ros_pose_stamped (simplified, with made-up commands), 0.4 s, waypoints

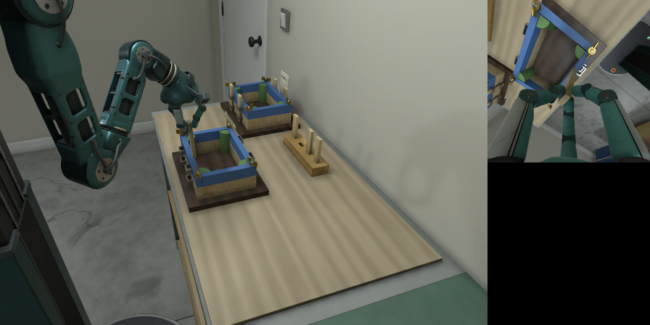R 334 184 239, 14 14 -98, -99 -6 -15, 11, tips 0 -15 152, 12 7 151, -10 6 151. Base. Camera 202 -697 709, 26 79 -56, 95 -32 -2
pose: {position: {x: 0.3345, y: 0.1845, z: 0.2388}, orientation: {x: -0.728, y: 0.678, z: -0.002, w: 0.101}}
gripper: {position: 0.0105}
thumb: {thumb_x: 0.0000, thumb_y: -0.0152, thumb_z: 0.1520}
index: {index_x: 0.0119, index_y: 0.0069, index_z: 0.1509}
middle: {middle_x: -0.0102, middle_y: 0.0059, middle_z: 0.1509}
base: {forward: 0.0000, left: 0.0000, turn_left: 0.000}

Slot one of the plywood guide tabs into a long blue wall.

pose: {position: {x: 0.3166, y: 0.1815, z: 0.2258}, orientation: {x: -0.731, y: 0.675, z: 0.004, w: 0.099}}
gripper: {position: 0.0004}
thumb: {thumb_x: 0.0000, thumb_y: -0.0041, thumb_z: 0.1463}
index: {index_x: 0.0066, index_y: -0.0023, index_z: 0.1461}
middle: {middle_x: -0.0096, middle_y: -0.0002, middle_z: 0.1495}
base: {forward: 0.0001, left: 0.0000, turn_left: 0.000}
